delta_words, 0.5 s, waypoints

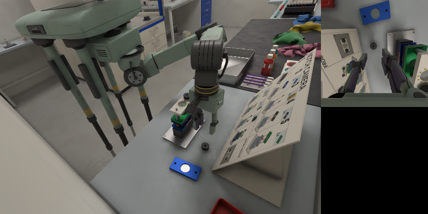R 85 416 370, 0 100 0, -72 0 69, 39. Base. Camera 532, -10 64 76, 99 16 0

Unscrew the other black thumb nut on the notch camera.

R left 18 up 70 away 52 cw 55 B500500500
